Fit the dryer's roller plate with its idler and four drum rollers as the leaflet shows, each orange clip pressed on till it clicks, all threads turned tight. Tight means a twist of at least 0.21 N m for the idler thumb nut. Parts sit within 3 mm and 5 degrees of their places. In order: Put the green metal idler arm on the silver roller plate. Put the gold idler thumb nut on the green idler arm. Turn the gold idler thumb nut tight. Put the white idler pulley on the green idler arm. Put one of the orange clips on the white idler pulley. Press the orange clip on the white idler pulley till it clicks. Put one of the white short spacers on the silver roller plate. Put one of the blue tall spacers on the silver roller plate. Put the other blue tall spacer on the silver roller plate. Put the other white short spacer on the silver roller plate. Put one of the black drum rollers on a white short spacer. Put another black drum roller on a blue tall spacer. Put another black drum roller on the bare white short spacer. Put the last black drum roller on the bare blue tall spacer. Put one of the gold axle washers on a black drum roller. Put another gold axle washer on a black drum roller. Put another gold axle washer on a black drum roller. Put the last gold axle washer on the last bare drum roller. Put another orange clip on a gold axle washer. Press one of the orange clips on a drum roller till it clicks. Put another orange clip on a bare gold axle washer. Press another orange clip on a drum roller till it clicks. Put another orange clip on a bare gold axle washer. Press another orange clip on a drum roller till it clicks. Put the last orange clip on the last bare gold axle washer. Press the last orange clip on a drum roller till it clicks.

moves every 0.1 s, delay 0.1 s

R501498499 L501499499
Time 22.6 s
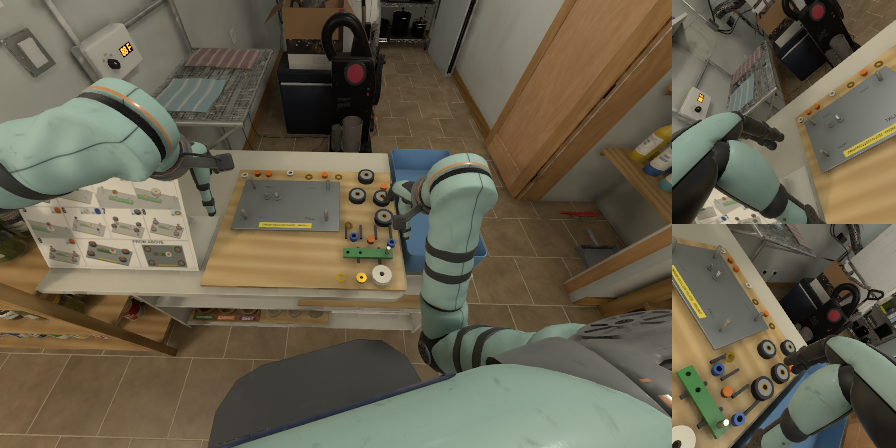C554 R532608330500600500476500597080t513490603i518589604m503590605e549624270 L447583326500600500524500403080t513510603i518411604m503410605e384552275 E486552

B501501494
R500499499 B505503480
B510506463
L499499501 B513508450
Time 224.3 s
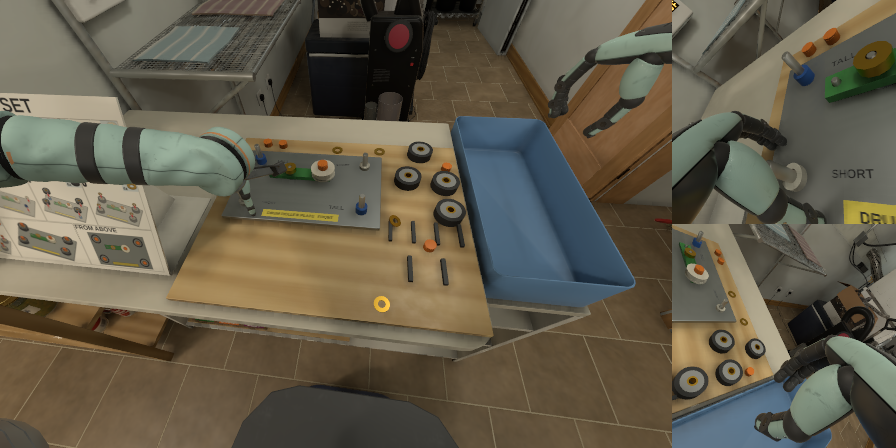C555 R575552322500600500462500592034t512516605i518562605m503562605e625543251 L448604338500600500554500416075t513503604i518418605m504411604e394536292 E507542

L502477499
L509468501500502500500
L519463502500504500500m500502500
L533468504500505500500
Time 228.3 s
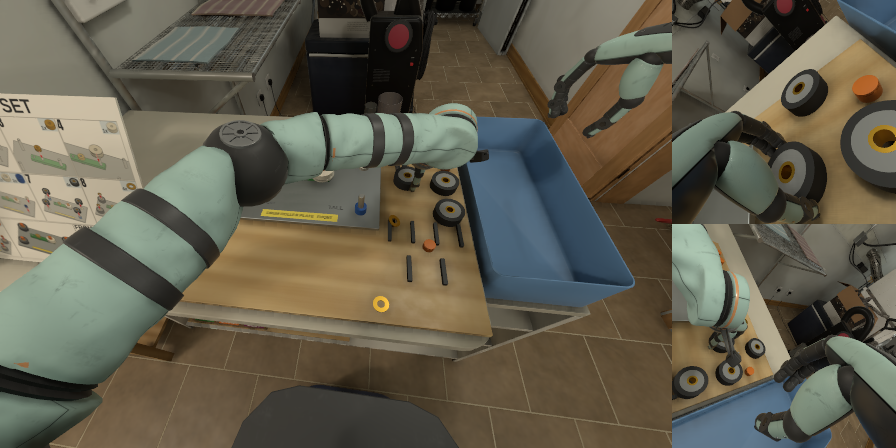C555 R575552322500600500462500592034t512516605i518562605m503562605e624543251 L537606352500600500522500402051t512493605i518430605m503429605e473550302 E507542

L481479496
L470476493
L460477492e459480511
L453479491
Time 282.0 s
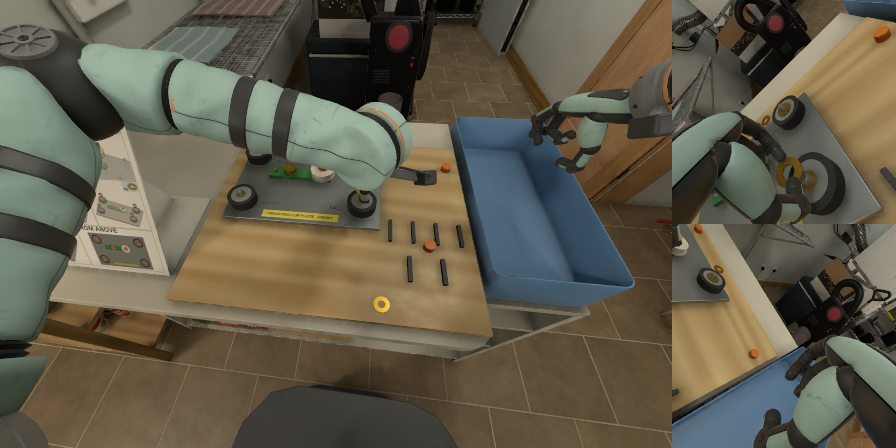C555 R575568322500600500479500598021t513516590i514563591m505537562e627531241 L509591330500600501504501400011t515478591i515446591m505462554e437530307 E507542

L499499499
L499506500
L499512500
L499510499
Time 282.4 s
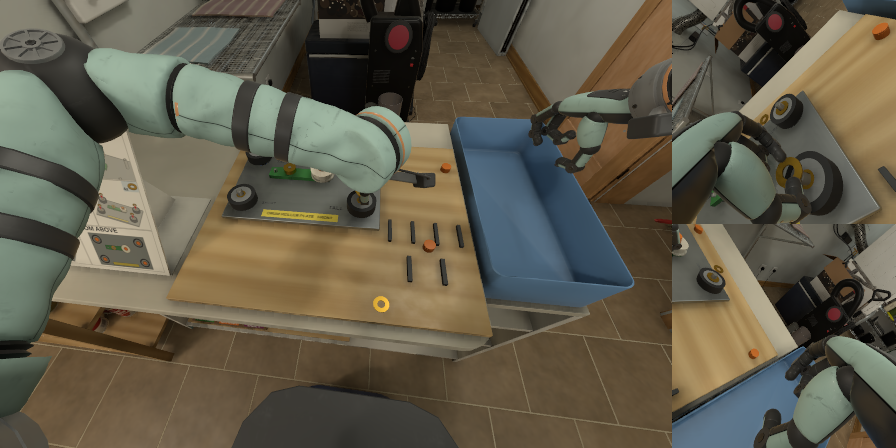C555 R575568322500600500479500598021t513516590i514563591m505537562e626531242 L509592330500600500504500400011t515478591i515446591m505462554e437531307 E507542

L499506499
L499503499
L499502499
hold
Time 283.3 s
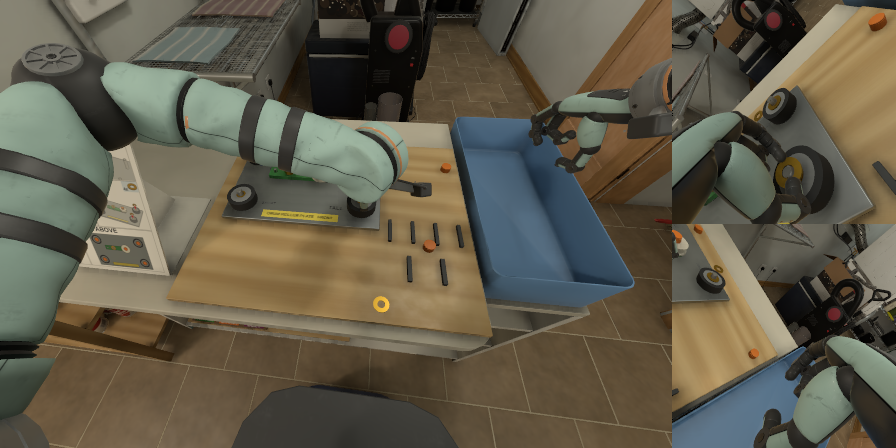C555 R575568322500600500479500598021t513516590i514563591m505537562e626531242 L509597330500600500504500400011t514478591i515446591m505462554e437534308 E507542

L499504499
L498504499
L498503499
hold
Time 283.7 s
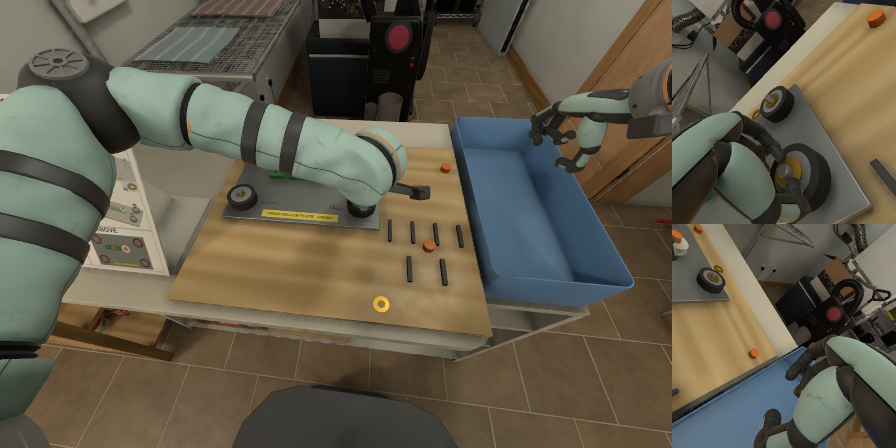C555 R575568322500600500479500598021t513516590i514563591m505537562e626531242 L509599330500600500504500400011t514478591i515446591m505462554e438535308 E507542

L499500499
hold
hold
Lt500499499i500503499
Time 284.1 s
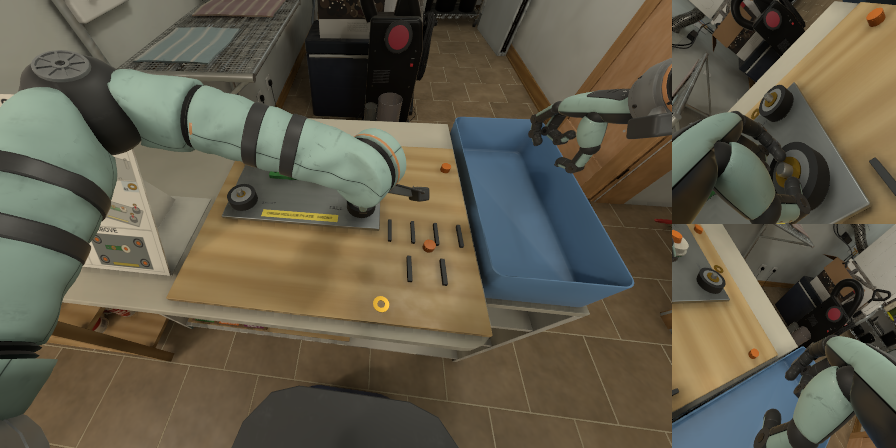C555 R575568323500600500479500598021t513516590i514563591m505537562e626531242 L509599330500600500504500400011t514478591i515445591m505462554e438535308 E507542

Lt500500501i500501500
Lt500501500i500499500
Lt500502500i500498500
Lt500503500i500497500
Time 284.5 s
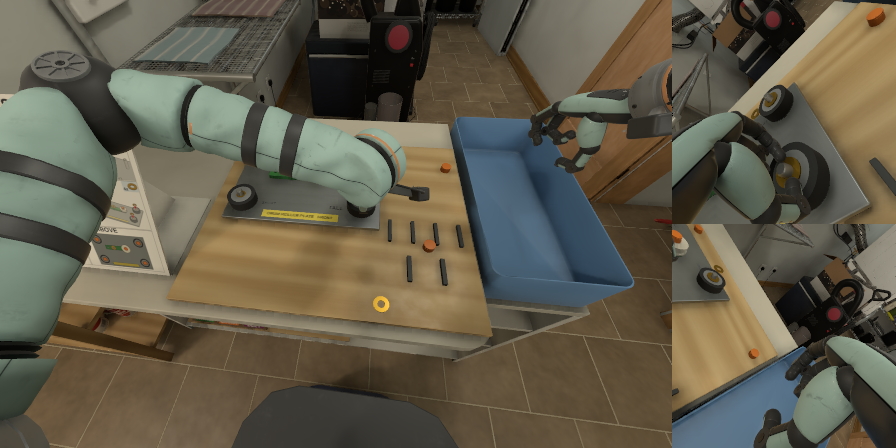C555 R575568323500600500479500598021t513516590i514563591m505537562e626531242 L509599330500600500504500400012t514478591i515445591m505462554e438535308 E507542

Lt500504500i500496500
Lt499509501i499490500m500501503
Lt499509501i498490500m500501505
Lt499508500i498491500m500501506
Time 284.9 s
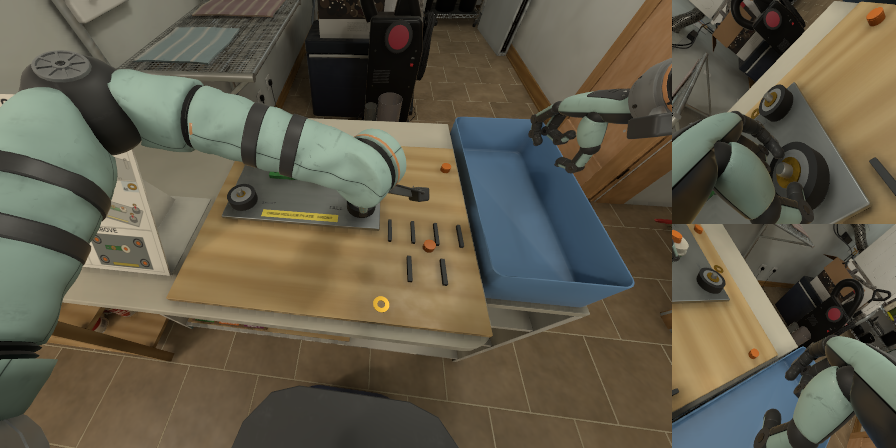C555 R575568323500600500479500598021t513516590i514563591m505537562e626531242 L509599330500600500504500400020t514484591i514439591m505463555e438535308 E507542

Li498494500m500500505
L499499500t500501500i500499501m500500504
L499498499t500497499i500503500m500500502
L499493498t501494499i501506499m500500498
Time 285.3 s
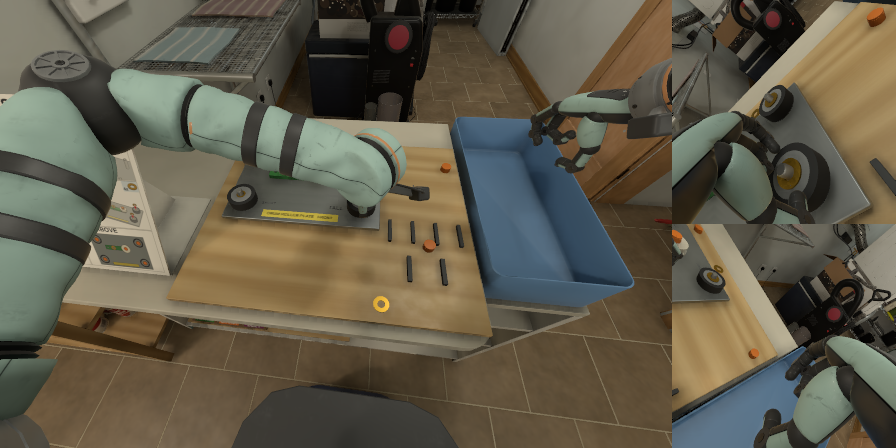C555 R575568323500600500479500598021t513516590i514563591m505537562e626531242 L509599330500600500504500400028t513489591i513432591m505463562e438535308 E507542

L499484497t500495499
L501479487500504500500
L503480472500509500500t500501501i500499501m500500503
L504488459500512500500m500500503
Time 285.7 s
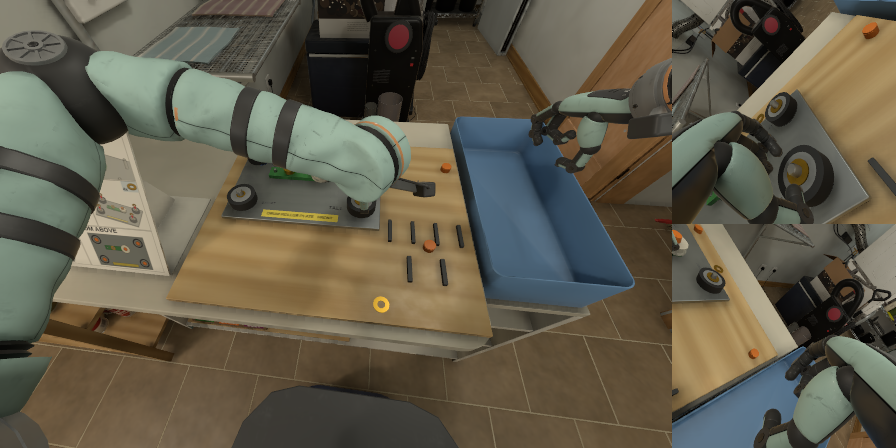C555 R575568322500600500479500598021t513516590i514563591m505537562e626531241 L510593326500600500499500400020t513483590i514438590m505463559e437531307 E507542

L505499452500513500500
L506507449499513500500
L506512449499514500500
L505514450499514501500
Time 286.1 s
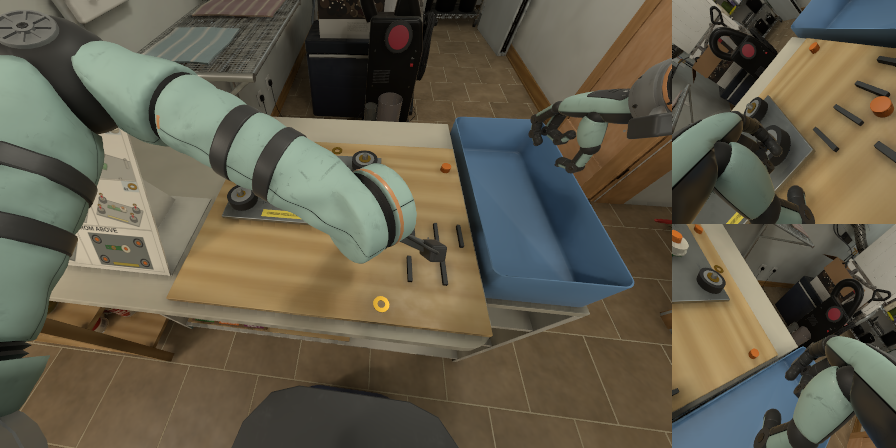C555 R575568323500600500479500598021t513516590i514563591m505537562e626531242 L512593305500600501480501402023t513485591i514436591m505463562e439528307 E507542

L506515450499513501500
L505512457499513500500e520512501
L503508468499513500500
L501505480499510500500
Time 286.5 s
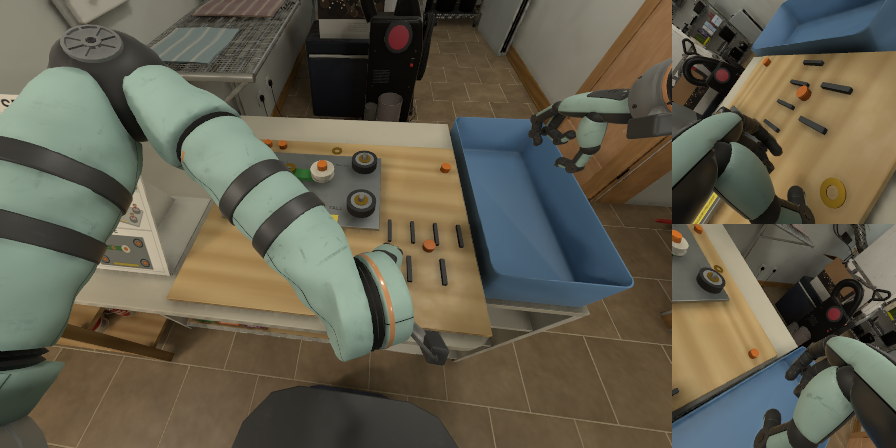C555 R575568323500600500479500598021t513516590i514563591m505537562e626531242 L515600286500600500460500408023t513485591i514436591m505463562e449531307 E507542

L500501491500505499500
hold
L499499499
hold
L499504499
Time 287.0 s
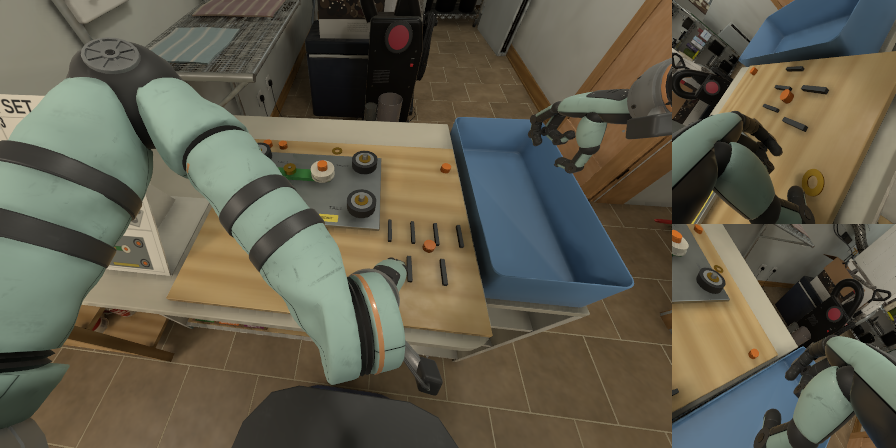C555 R575568323500600500479500598021t513516590i514563591m505537562e626531242 L515601282500600500454500411023t513485591i514436591m505463562e451533307 E507542

L499514500
L499519500
L499518500
L499514499500500500500
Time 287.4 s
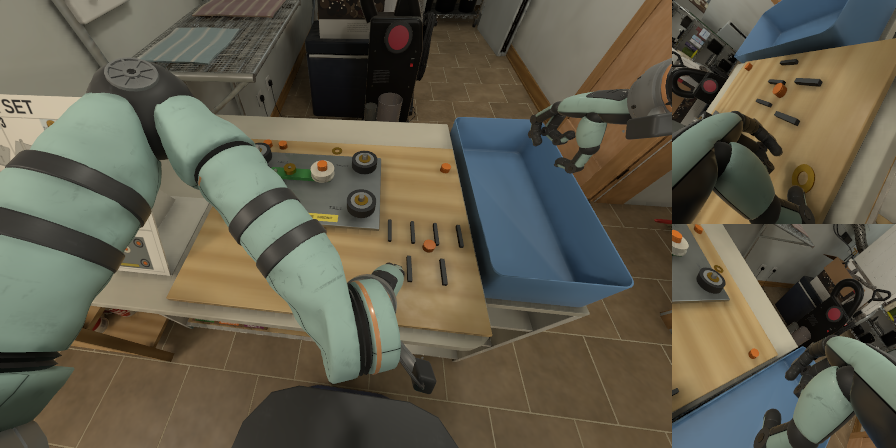C555 R575568323500600500479500598021t513516590i514563591m505537562e626531242 L515605282500600500454500411023t513485591i514436591m505463562e451538308 E507542

L499509498
L499505499
hold
hold
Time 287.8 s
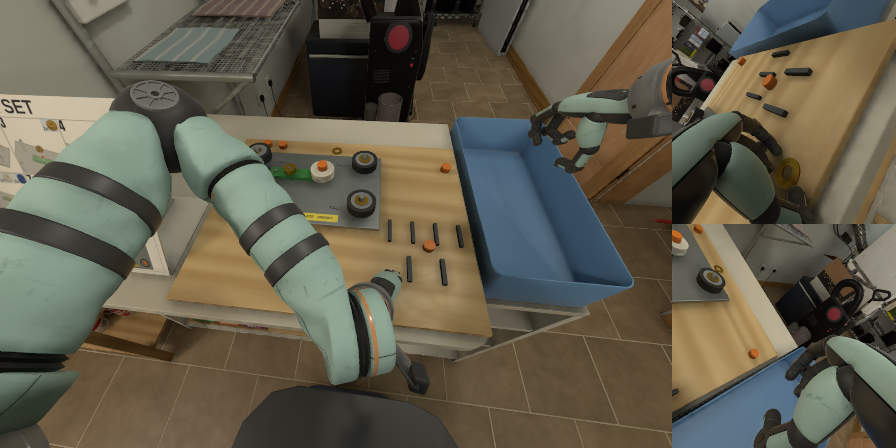C555 R575568323500600500479500598021t513516590i514563591m505537562e626531242 L515611282500600500453500411023t513485591i514436591m505463562e452542308 E507542

hold
Lt500495500i500504501
hold
Li500505501
Lt501497500i501505500
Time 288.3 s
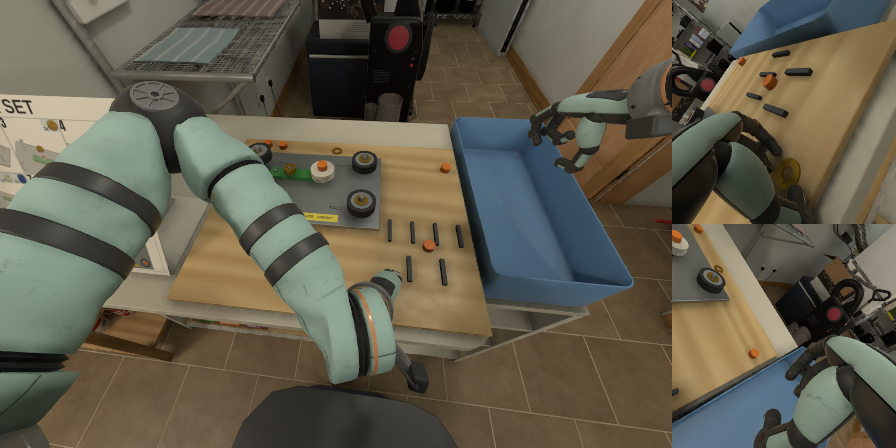C555 R575568323500600500479500598021t513516590i514563591m505537562e626531242 L515611283500600500454500411021t513484591i514437591m505463562e452542308 E507542

hold
Li501505500
Lt500498500i500505500
hold
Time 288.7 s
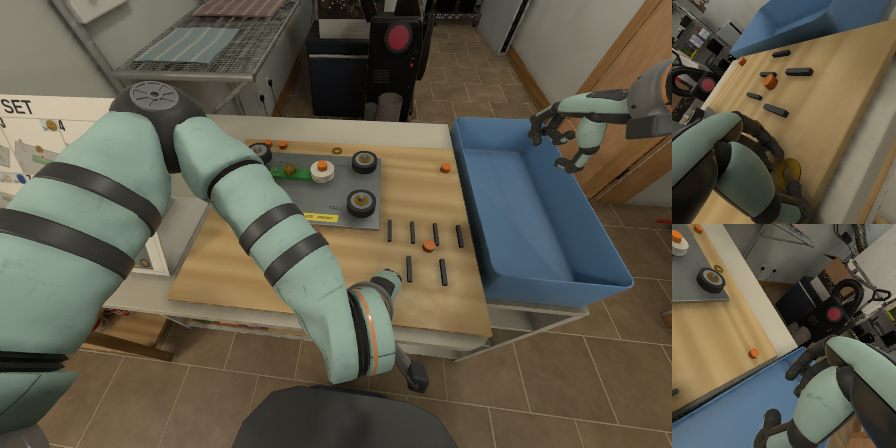C555 R575568323500600500479500598021t513516590i514563591m505537562e626531242 L515611283500600500454501411015t514479590i514441591m505463562e452542308 E507542

Lt500498500i500504501
Lt500497500i500504501
Li500504501
Lt500501500i500501500
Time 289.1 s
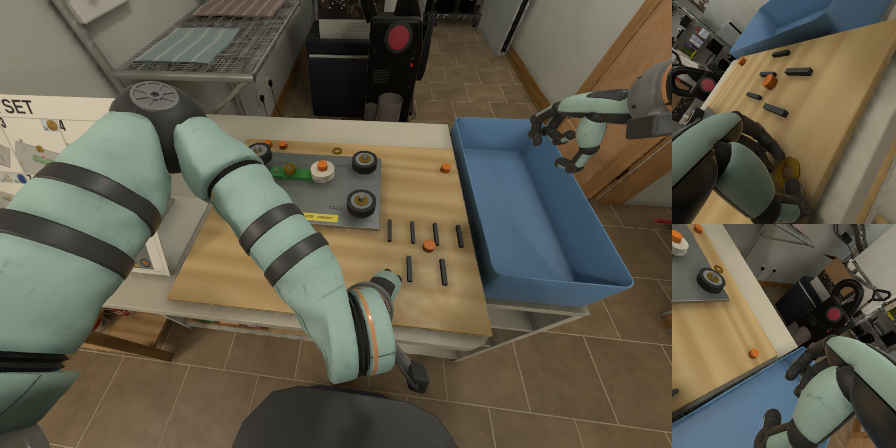C555 R575568323500600500479500598021t513516590i514563591m505537562e626531242 L515611283500600500454500411011t514478591i514444591m505463562e452542308 E507542

Lt500498499i500503499m500500499
Lm500500497
Lt501496499i501504499
Lm500500497
Lm500500497
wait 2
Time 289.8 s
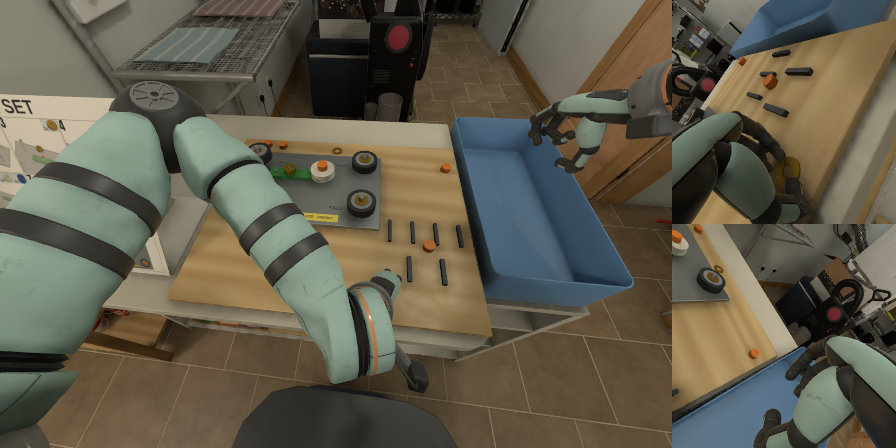C555 R575568323500600500479500598021t513516590i514563591m505537562e626531242 L515611283500600500454500411011t514478590i515444591m505463558e452542308 E507542

L499497498m500500497
L499493498500499500500
L498491500
L496491503500498500500
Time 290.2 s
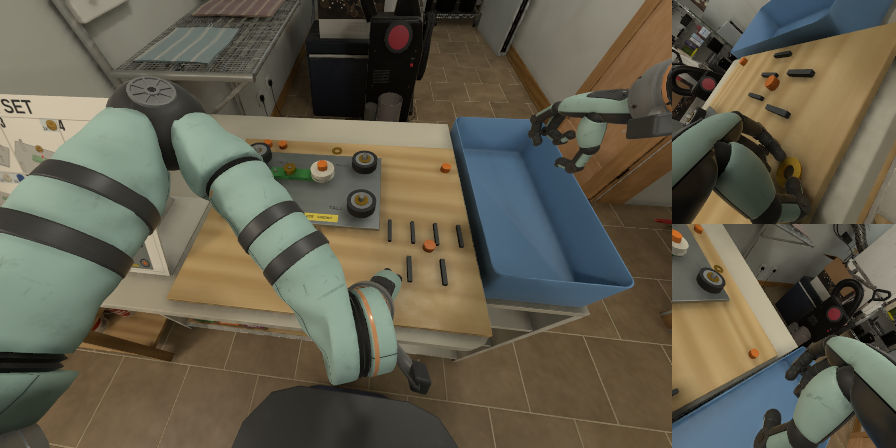C555 R575568323500600500479500598021t513516590i514563591m505537562e626531242 L515610282500600500454500411011t515478591i515445592m505463555e452541308 E507542

L491491509500491500500
L486490516500483500500
L480489526500480500500
L474488534500479500500
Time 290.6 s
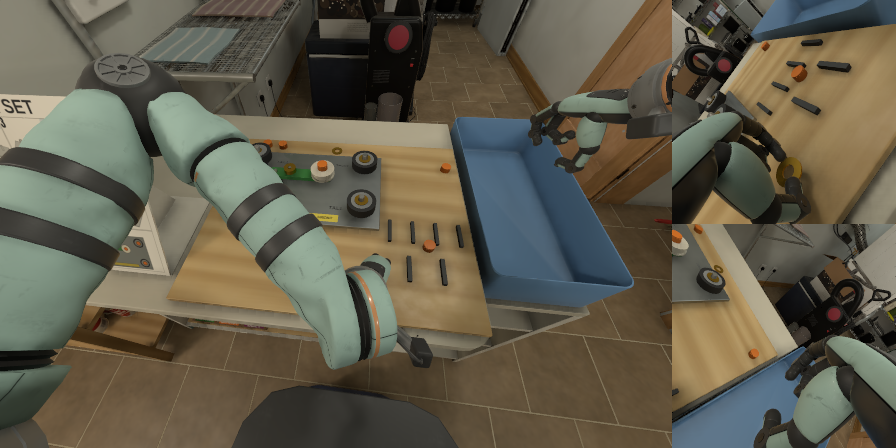C555 R575568323500600500479500598021t513516590i514563591m505537562e626531242 L511606288500600500470500404011t515478591i515445592m505463555e450536308 E507542

L470487537500479500500
L470488538500480501500
L470489539501480501500
L470489539501480501500e473494495
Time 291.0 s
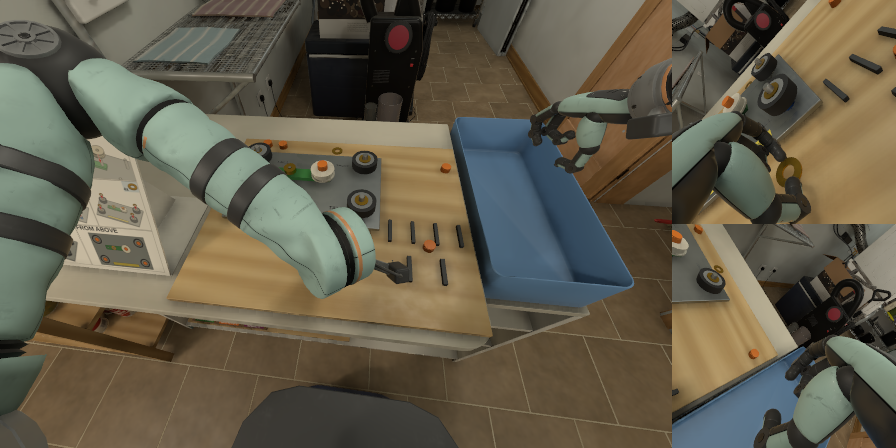C555 R575568323500600500479500598021t513516590i514563591m505537562e626531242 L499601305500600499502499400011t515478591i515445591m505463555e436529307 E507542

L470489539501479500500e474497495
L470490539501479500500
L469491538500480501500
L469490539500480501500
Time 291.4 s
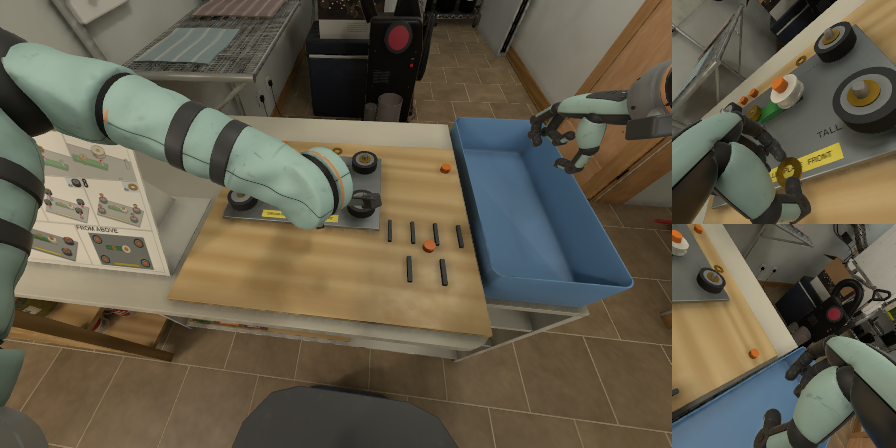C555 R575568323500600500479500598021t513516590i514563591m505537562e627531242 L485598323500600500533499406011t515478591i515445592m505463555e425527304 E507542

L470491539501480500500
L470491539501480500500
L470492539501480501500
L470493539501480501500
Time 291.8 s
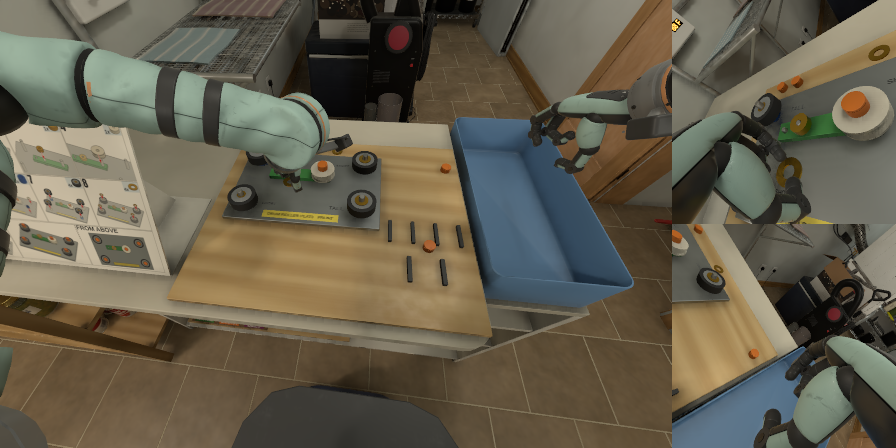C555 R575568323500600500479500598021t513516590i514563591m505537562e627531242 L472594341500600499560499420011t515478591i515445592m505463555e419525302 E507542

L470493539501480500500
L470494539501480500500
L470495538501480501500
L473496535501480501500
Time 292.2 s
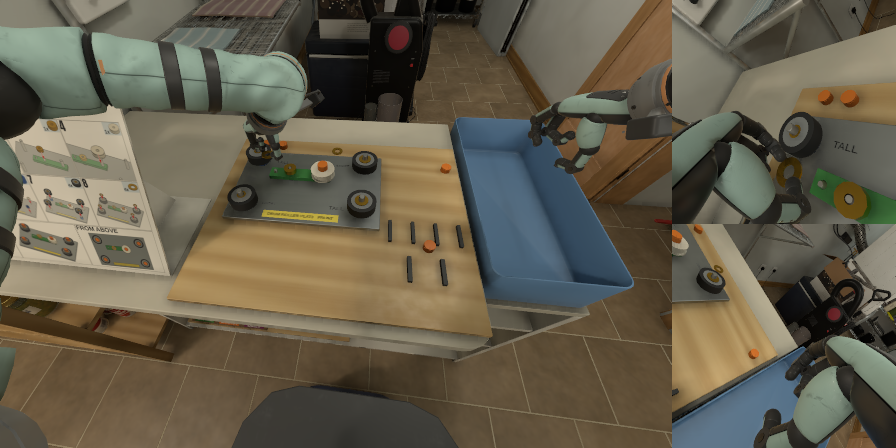C555 R575568323500600500479500598021t513516590i514563591m505537562e627531242 L461592357500600499580499440011t515478591i515445592m505463555e419526303 E507542

L480497526501480500500
L487498516501482500500
L494498507501489501500
hold
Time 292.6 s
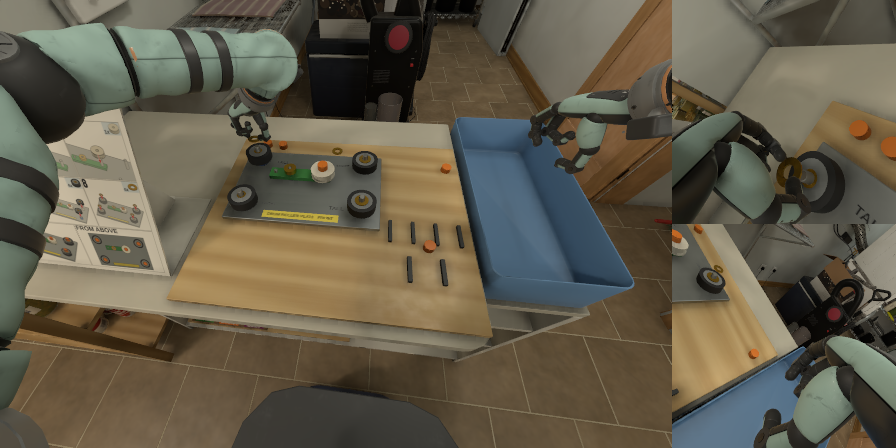C555 R575568322500600500479500598021t513516590i514563591m505537562e627531241 L451591369500600499595499468011t515478591i515445592m505463555e426529305 E507542

hold
L499499499501500500500
L499500499
L499507498
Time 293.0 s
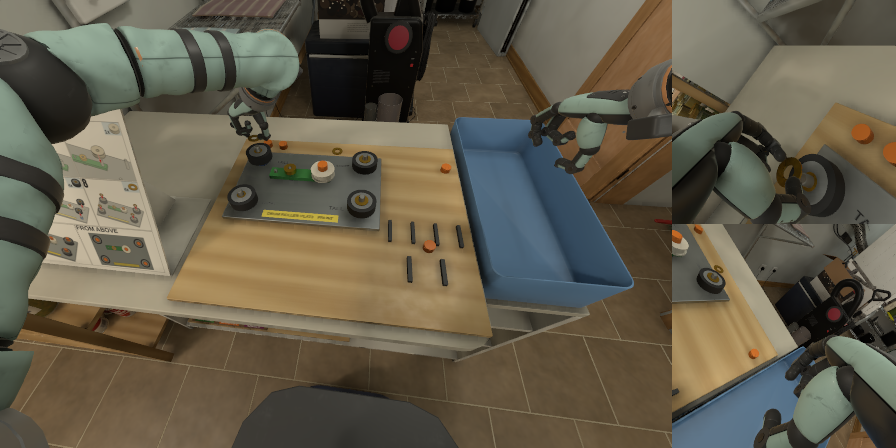C555 R575568322500600500479500598021t513516590i514563591m505537562e627531241 L451591370500600500595500470011t515478591i515445592m505463555e427530306 E507542

L500513498
L500510499
L499505499
L499503498
